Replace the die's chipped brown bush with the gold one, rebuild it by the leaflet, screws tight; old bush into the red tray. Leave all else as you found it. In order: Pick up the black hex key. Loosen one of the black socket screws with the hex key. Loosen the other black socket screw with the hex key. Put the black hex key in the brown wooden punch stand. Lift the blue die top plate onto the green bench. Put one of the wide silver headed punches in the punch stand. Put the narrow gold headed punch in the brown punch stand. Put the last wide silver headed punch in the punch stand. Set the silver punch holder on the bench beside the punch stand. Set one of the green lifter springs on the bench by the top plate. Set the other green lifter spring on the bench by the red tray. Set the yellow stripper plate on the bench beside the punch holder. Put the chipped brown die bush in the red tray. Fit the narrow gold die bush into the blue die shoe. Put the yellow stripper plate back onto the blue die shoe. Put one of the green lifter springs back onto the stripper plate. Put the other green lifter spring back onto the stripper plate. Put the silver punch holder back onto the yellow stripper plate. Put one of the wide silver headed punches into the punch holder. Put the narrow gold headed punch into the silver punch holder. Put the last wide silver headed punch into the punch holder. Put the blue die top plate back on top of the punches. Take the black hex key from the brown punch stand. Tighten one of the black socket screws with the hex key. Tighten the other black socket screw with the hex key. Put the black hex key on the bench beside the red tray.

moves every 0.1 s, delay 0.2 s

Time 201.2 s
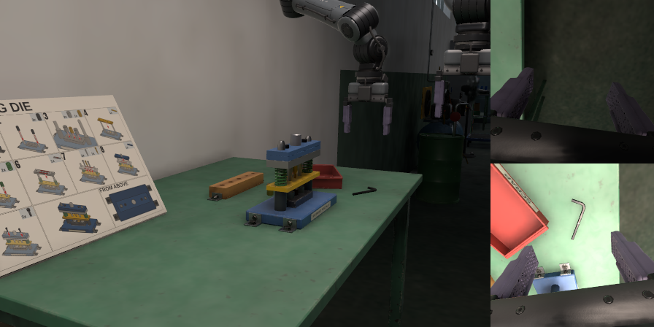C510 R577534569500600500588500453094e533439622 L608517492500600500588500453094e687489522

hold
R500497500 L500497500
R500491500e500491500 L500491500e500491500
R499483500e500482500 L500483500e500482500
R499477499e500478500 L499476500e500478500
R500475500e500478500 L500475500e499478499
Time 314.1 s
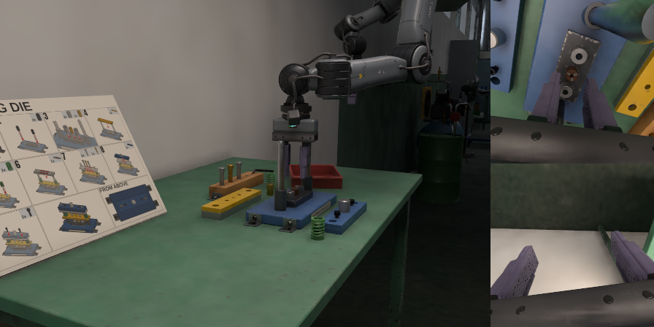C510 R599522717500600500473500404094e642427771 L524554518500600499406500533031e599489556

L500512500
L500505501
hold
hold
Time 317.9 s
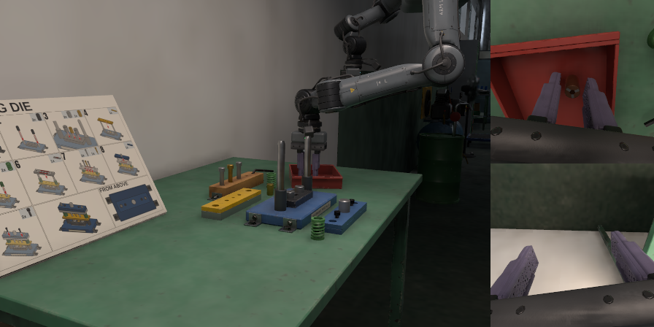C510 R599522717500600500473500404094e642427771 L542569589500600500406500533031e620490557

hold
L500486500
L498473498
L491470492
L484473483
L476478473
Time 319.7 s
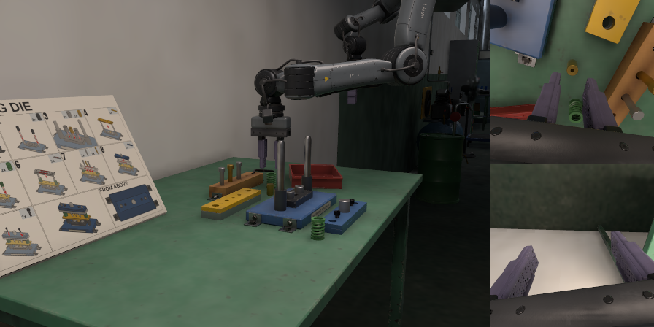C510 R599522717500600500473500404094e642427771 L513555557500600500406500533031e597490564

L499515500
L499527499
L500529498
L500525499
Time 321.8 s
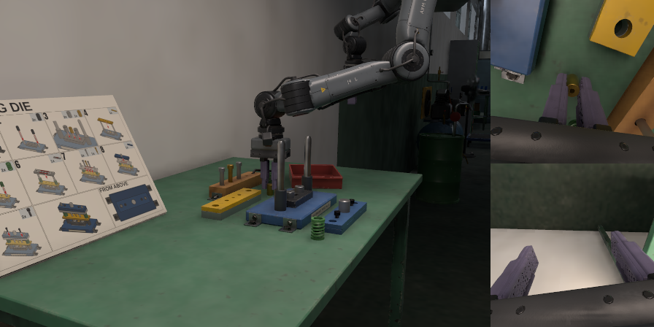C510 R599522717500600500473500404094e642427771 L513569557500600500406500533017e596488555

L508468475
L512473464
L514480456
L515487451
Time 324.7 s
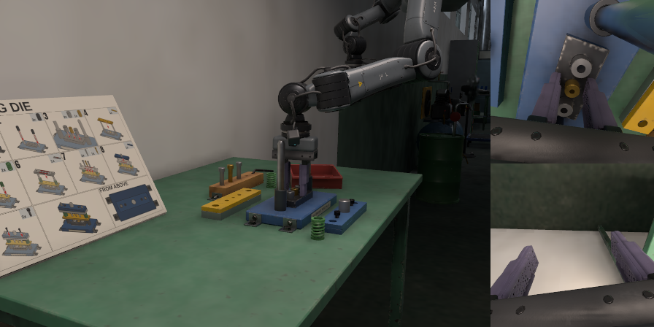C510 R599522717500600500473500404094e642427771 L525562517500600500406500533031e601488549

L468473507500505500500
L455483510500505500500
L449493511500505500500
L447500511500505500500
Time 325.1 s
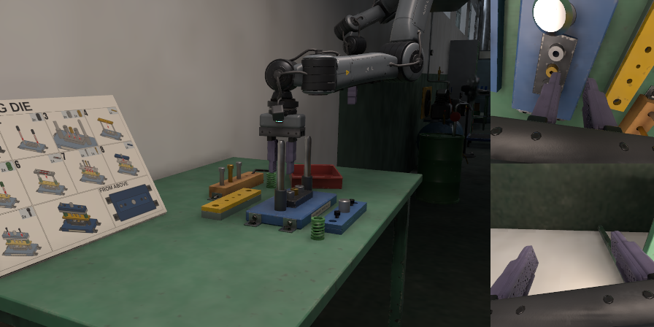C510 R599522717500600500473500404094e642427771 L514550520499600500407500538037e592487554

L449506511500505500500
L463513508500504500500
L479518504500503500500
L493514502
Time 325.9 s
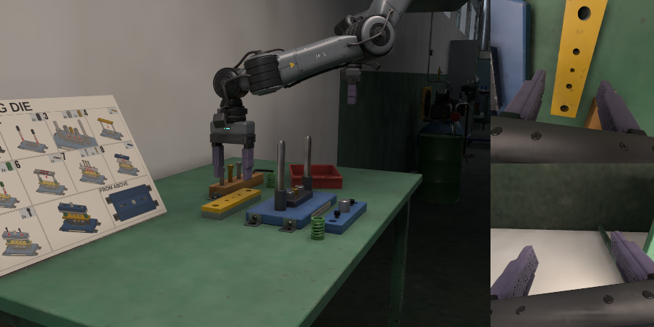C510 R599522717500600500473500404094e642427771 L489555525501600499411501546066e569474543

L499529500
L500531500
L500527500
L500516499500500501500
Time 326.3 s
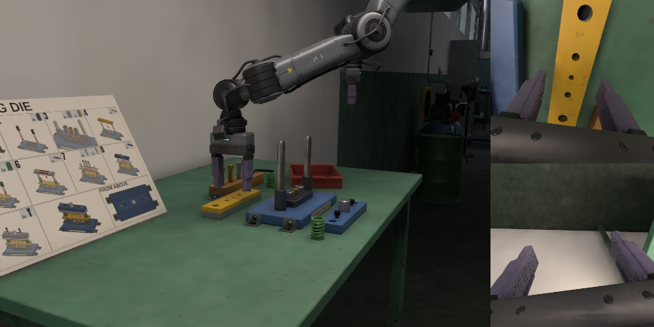C510 R599522717500600500473500404094e642427771 L489563525501600500411501546066e567473542

L500505499
hold
L500500500500500500460
L500500500500500500460
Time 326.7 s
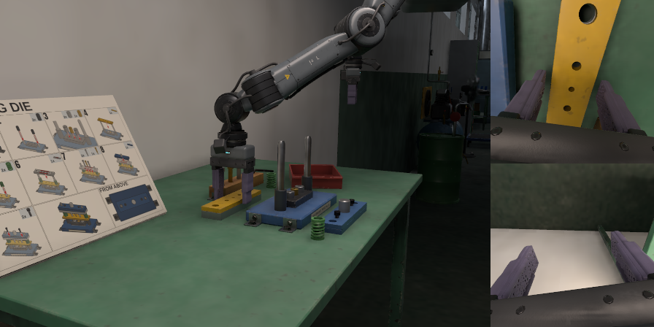C510 R599522717500600500473500404094e642427771 L489569525500600500411500546066e563470542

L500500500500500500460
hold
hold
L500500500500500500460
L500500500500500500490
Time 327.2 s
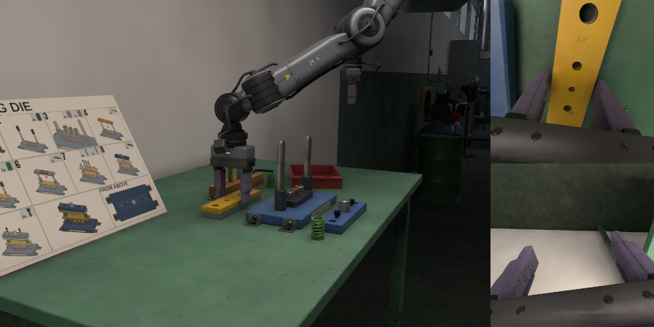C510 R599522717500600500473500404094e642427771 L489569525500600500411500546050e564470542

L500500500500500500490
L500500500500500500490
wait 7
Le503504505
Le506508508
Le505508510
Le504507510
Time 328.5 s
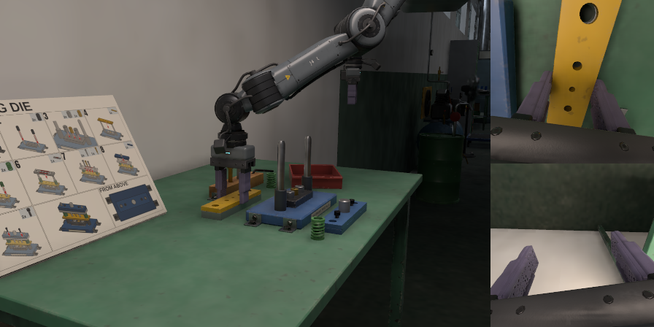C510 R599522717500600500473500404094e642427771 L489569525500600500411500546050e564471543

hold
hold
L499497501
L499485501
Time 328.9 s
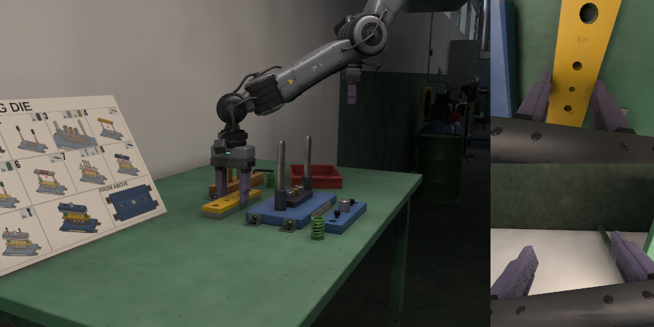C510 R599522717500600500473500404094e642427771 L489569525500600500411500546050e566474546

L499468500e517512506
L501454498e520515510
L505446497e517513513
L510445496
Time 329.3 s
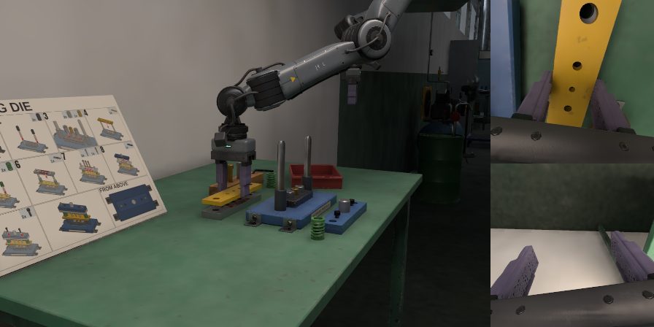C510 R600522717500600500473500404094e642427771 L489563525500600500411500546050e570477548

L514448495
L520455494
L526460493
L532468492
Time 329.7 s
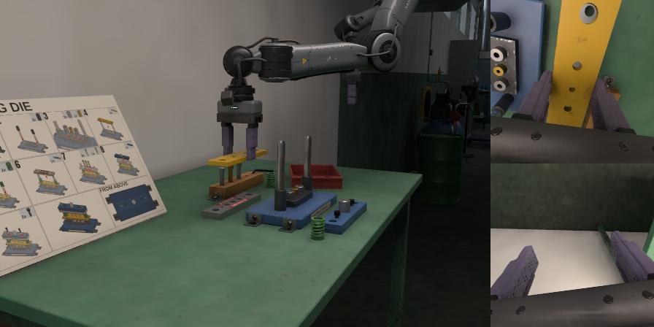C510 R599522717500600500473500404094e642427771 L494541524500600500411500546050e577482555

L537475491
L543483490
L545490489
L538498491
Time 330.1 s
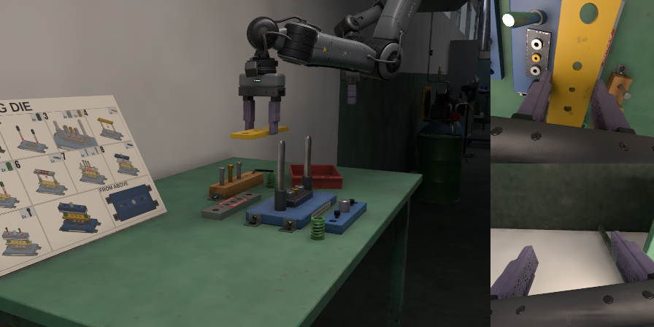C510 R599522717500600500473500404094e642427771 L508527521500600500411500546050e582486565

L525503494
L512502496
hold
L499497499
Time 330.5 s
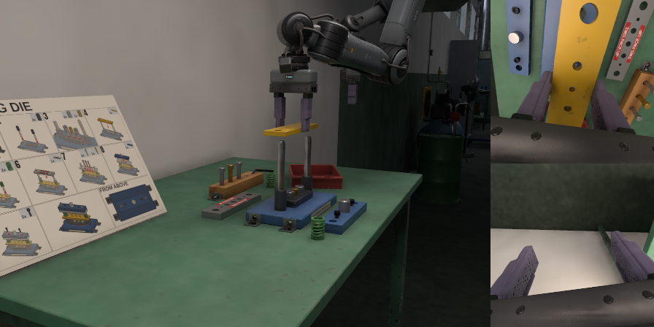C510 R600522717500600500473500404094e642427771 L524527518500600500411500546050e590488572

hold
hold
hold
L499498499
hold
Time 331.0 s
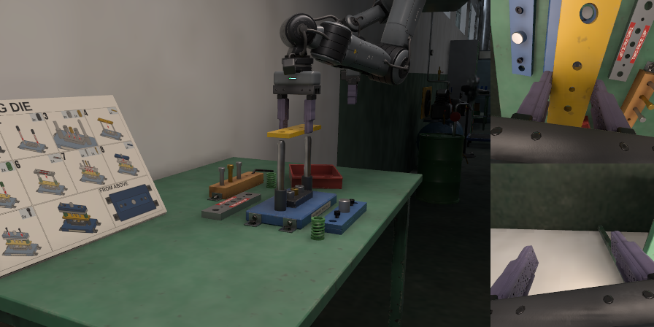C510 R599522717500600500473500404094e642427771 L525527518500600500411500546050e590488572

L499497499
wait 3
L500505499
L500512499
L500515500
L500515500
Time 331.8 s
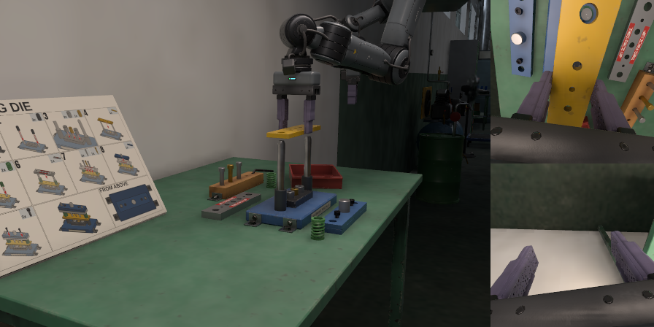C510 R599522717500600500473500404094e642427771 L524528517500600500411500546050e591488572

L500520499
L499526499
L500532499
L500535499
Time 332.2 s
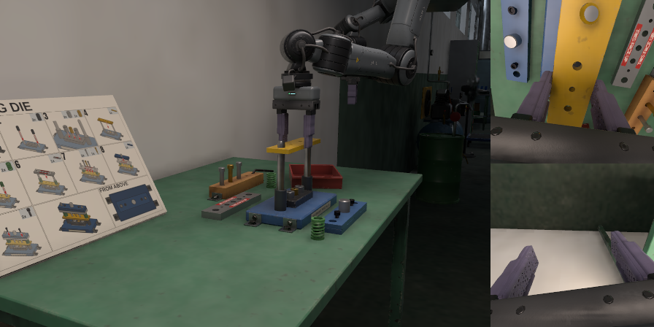C510 R599522717500600500473500404094e642427771 L525537517500600500411500546050e594489568

L500531499
L499523499
L499512499
hold
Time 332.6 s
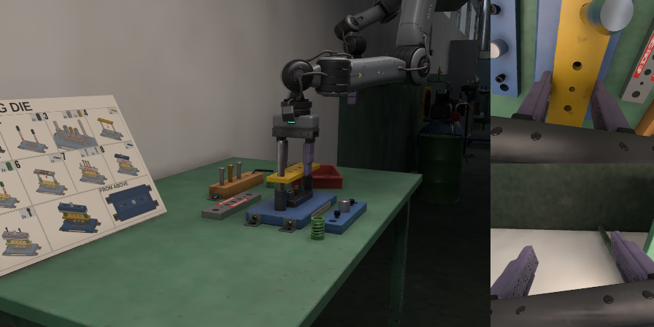C510 R599522717500600500473500404094e642427771 L525552517500600500411500546050e600490561

hold
hold
L500501499500500500516
hold
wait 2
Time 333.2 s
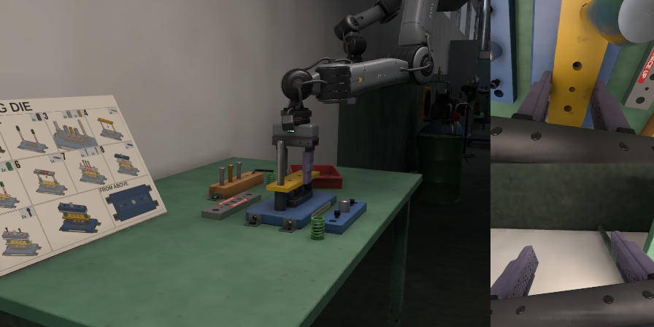C510 R599522717500600500473500404094e642427771 L525556517500600500411500546050e600489559

hold
hold
hold
L500500501
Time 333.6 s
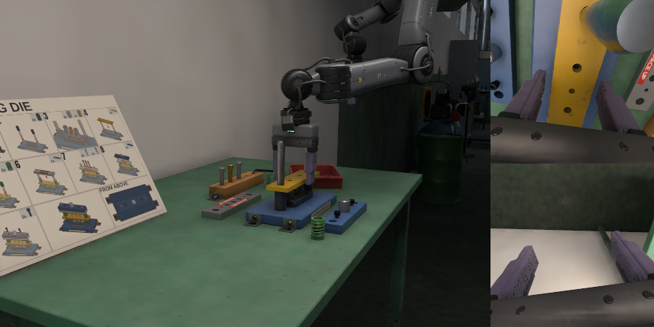C510 R599522717500600500473500404094e642427771 L524556517500600500411500546066e600489559

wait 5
L501500500
hold
hold
hold
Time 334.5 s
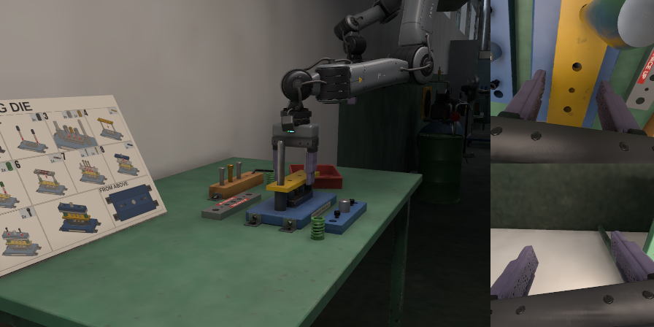C510 R599522717500600500473500404094e642427771 L524556517500600500411500546066e600489559

L500484501500500500477
L500467503
L498458509
L497457516
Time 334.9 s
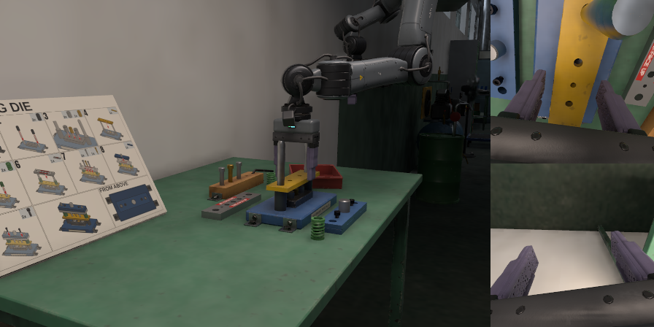C510 R599522717500600500473500404094e642427771 L525551517500600500411500546066e600490560

L495461528e494499528
L493467539
L493477547
L492486551
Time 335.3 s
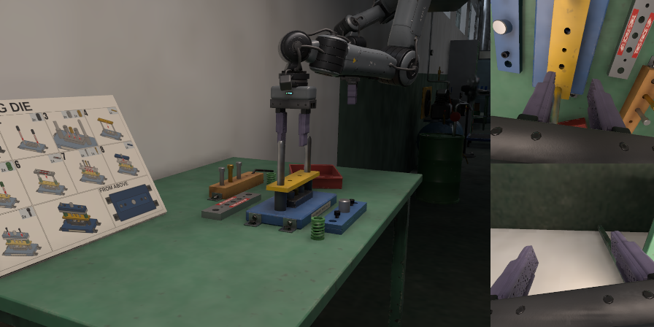C510 R599522717500600500473500404094e642427771 L523534527500600500411500546043e596489572

L492493553
L492499554
L491506554
L492513552
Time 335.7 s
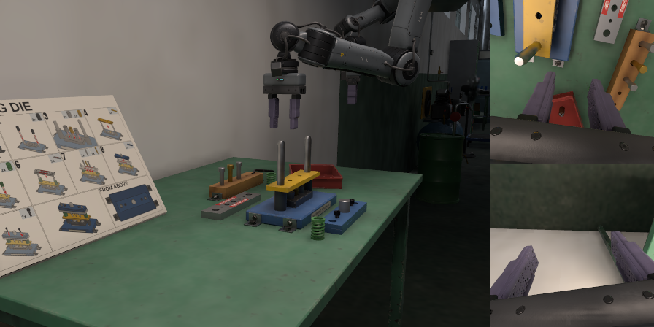C510 R599522717500600500473500404094e642427771 L520528549500600499411500546043e599489581

L493521546
L493529540
L494538530
L496543521
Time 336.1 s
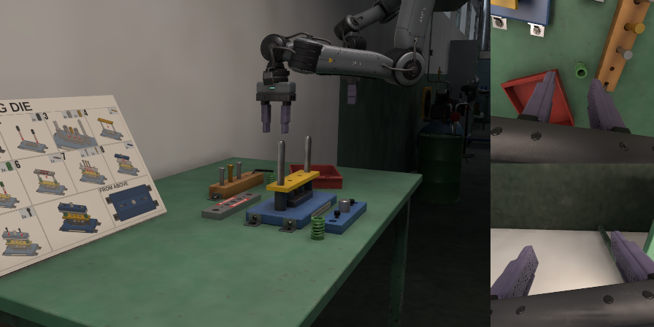C510 R599522717500600500473500404094e642427771 L516535571500600499411501546043e602490580

L499541511
L500534504
L499519500
L499506499
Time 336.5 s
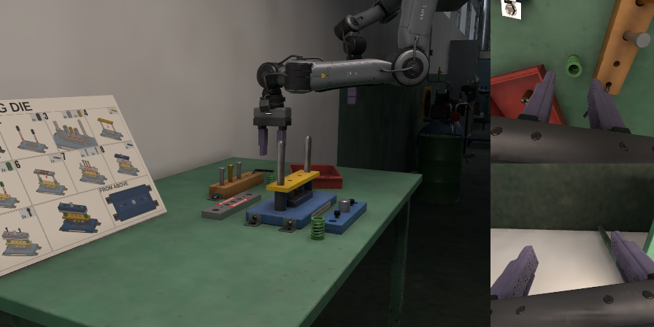C510 R599522717500600500473500404094e642427771 L515553579501600499411501546043e602490571

hold
hold
L499514500
L498527501
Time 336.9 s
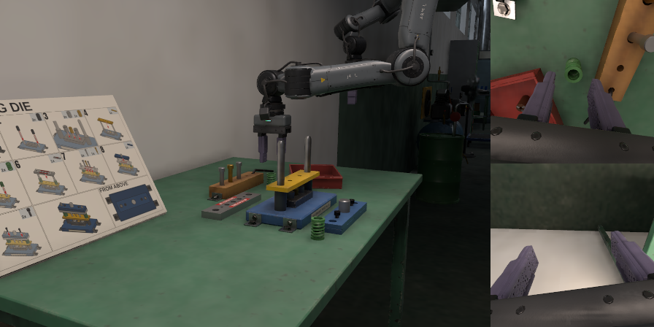C510 R599522717500600500473500404094e642427771 L515556579500600500411500546043e601490568

L499530500
L499526500
L500516499
hold
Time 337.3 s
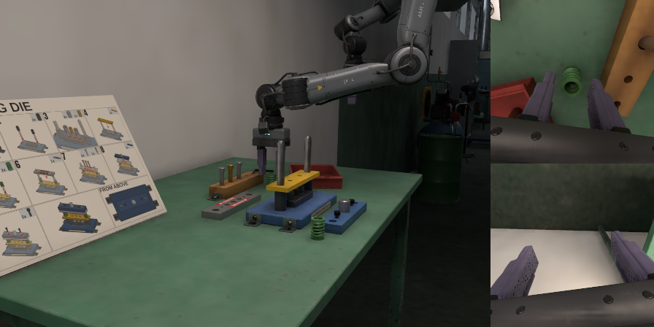C510 R599522717500600500473500404094e642427771 L514566579500600500411500546043e599490564

L500500500
L500500500500500500460
L501500500500500500460
L500500500500500500460
hold
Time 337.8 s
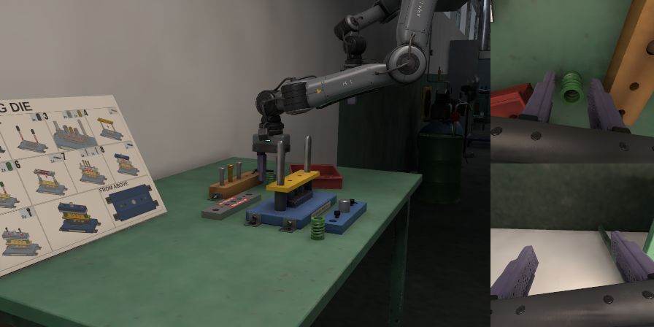C510 R599522717500600500473500404094e642427771 L514569579500600500411500546043e598489563

L500500500500500500467
hold
hold
hold
hold
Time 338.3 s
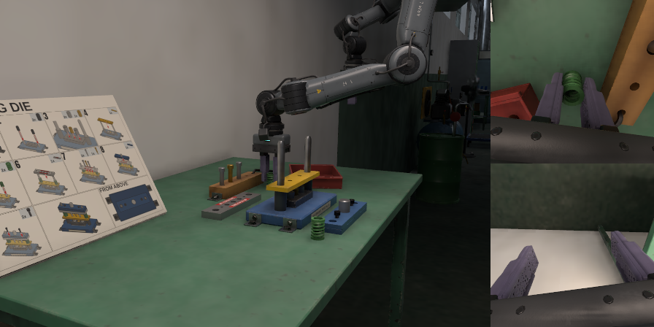C510 R599522717500600500473500404094e642427771 L514569579500600500411500546026e598489563

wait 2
L500486500
L500471499
L501461497
L503456494
L505453489
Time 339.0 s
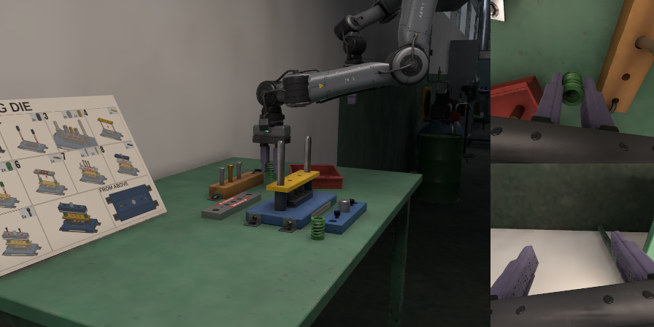C510 R599522717500600500473500404094e642427771 L514561579500600500411500546026e600490565

L507455484
L509459479
L511464474e505499521
L513470469e504498516
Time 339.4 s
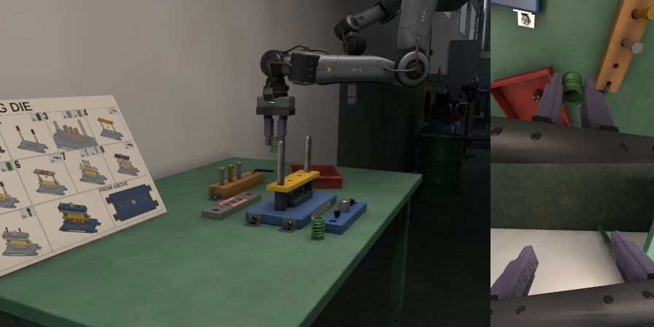C510 R599522717500600500473500404094e642427771 L517541573500600500411500546026e604490576

L516476465e501498514
L517481461
L518486458
L518491456
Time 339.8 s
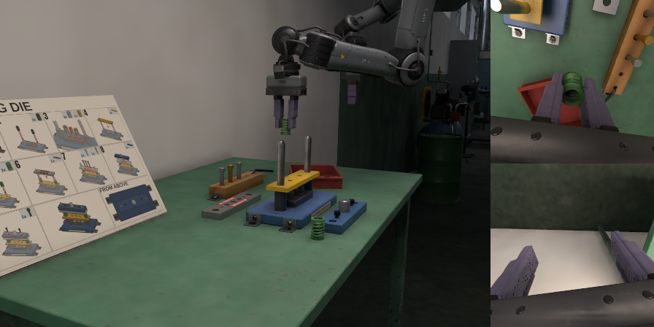C510 R599522717500600500473500404094e642427771 L523528559500600500411500546026e605489585

L518495457
L516498464
L511499473
L506500486
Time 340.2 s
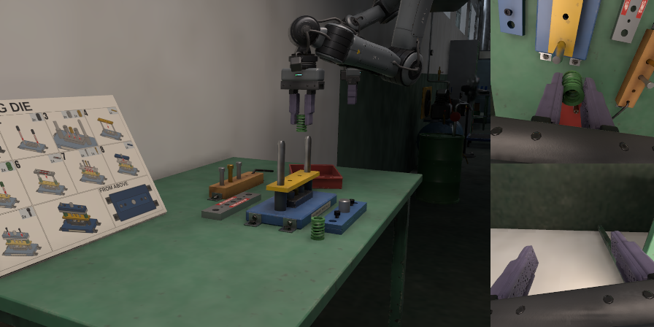C510 R599522717500600500473500404094e642427771 L532525540500600500411500546026e603489587

hold
L500500500
hold
hold
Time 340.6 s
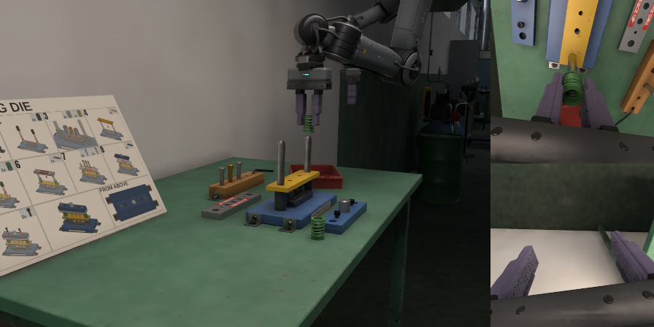C510 R599522717500600500473500404094e642427771 L534525535500600500411500546026e602489586

hold
L500507500
L500515500
L500520500
L500524500
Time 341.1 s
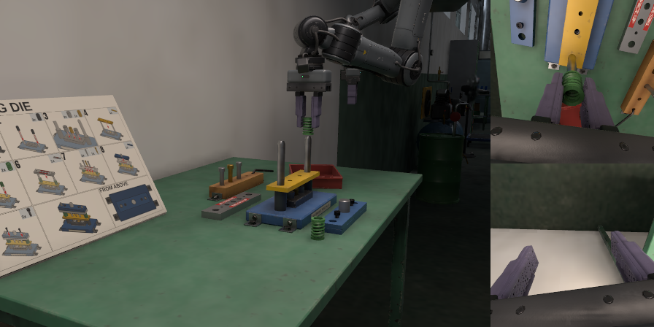C510 R599522717500600500473500404094e642427771 L534527535500600500411500546026e603489585

L500531500
L500537499
L500535499
L500527500
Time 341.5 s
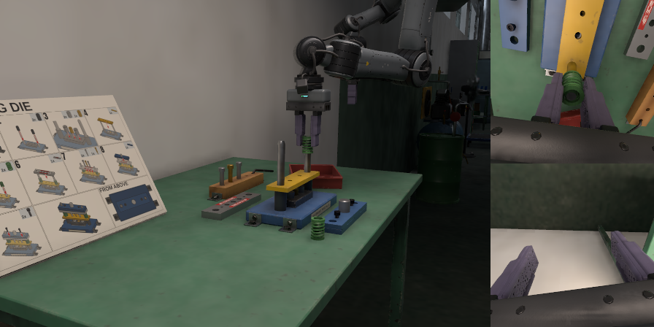C510 R599522717500600500473500404094e642427771 L534540535501600500411501546026e607490581

L499515501
L500505500
hold
hold
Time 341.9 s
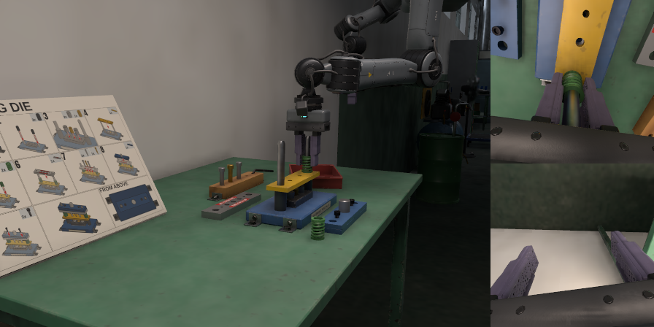C510 R599522717500600500473500404094e642427771 L534549535500600500411500546026e612491574

L500501500500500500517
hold
hold
hold
hold
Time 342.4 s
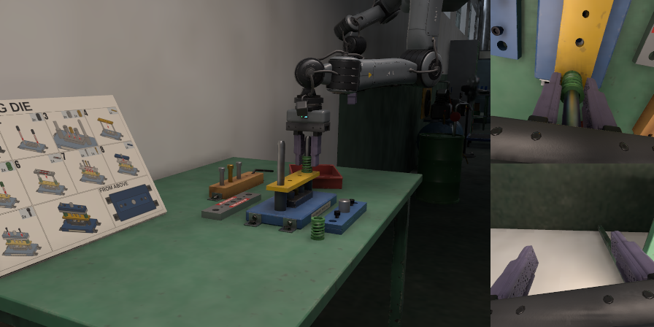C510 R599522717500600500473500404094e642427771 L534549535500600500411500546037e612491574

hold
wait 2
L500486500
L500472500
L499463501
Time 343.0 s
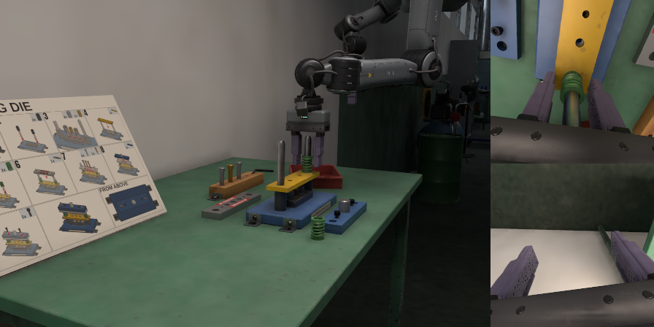C510 R599522717500600500473500404094e642427771 L534549535500600500411500546043e612491574

L500461500
L500462498
L500467494
L499478479
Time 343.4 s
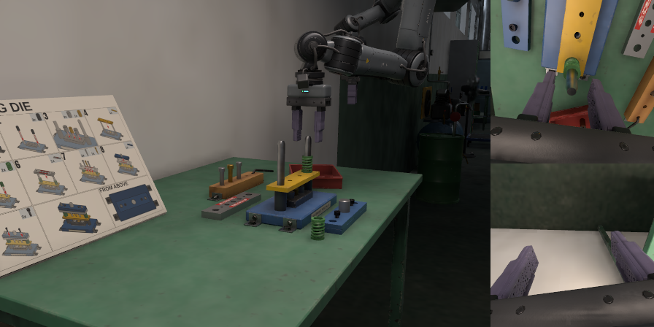C510 R599522717500600500473500404094e642427771 L534533535500600500411500546043e606490582

L499489463
L498496453
L498500450
L498504449
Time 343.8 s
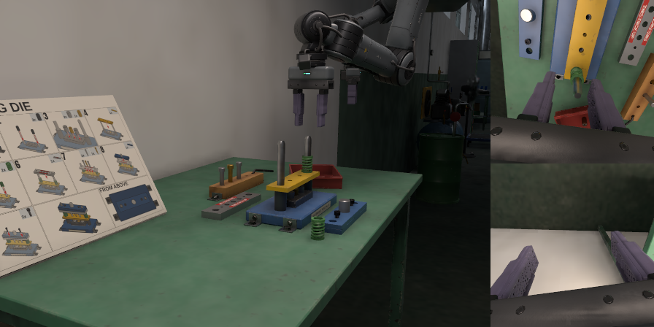C510 R599522717500600500473500404094e642427771 L533524523500600500411500546043e597489582

L498506449
L498508449
L498511451
L498516453
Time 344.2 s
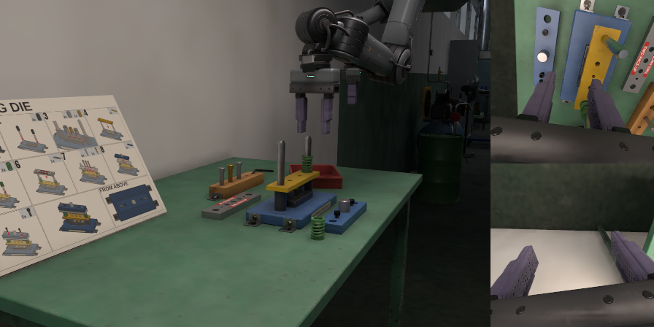C510 R599522717500600500473500404094e642427771 L532526501500600501411500546043e589488568

L498520456
L498526461
L499531468
L499536477
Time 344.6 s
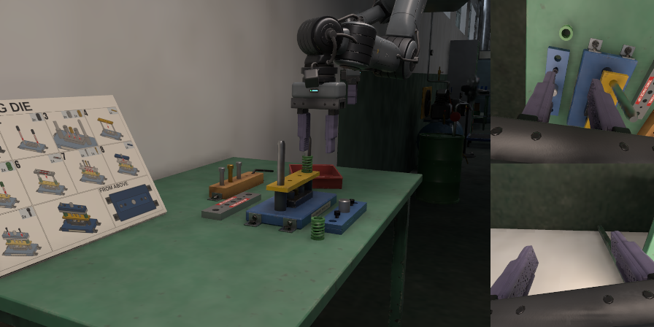C510 R599522717500600500473500404094e642427771 L532534481500600501411500546043e587485550

L499537486
L500534494
L501529498
L501517500
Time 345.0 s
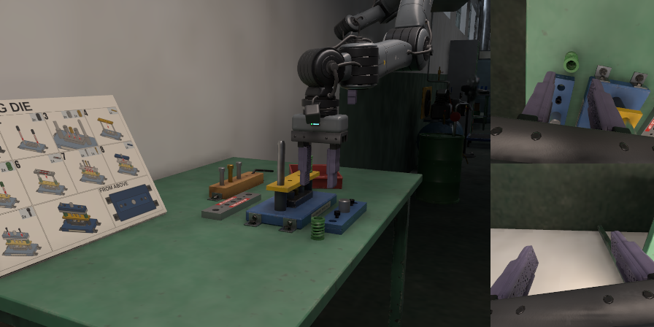C510 R599522717500600500473500404094e642427771 L531549472501600501411500546043e589481536

L500506500
hold
hold
L501514501
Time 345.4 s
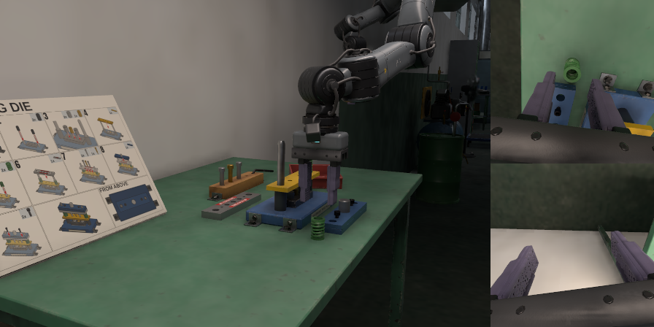C510 R599522717500600500473500404094e642427771 L531555471500600500411500546043e591480533

L501528501
L501532501
L499528500
L499516500
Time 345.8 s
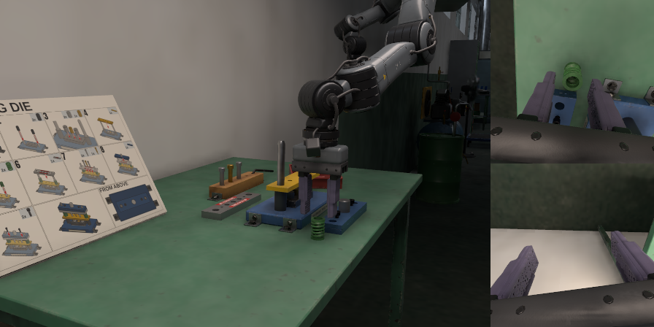C510 R599522717500600500473500404094e642427771 L532563472501600500411500546043e590479531

hold
hold
L501501501500500500460
L500500500500500500460
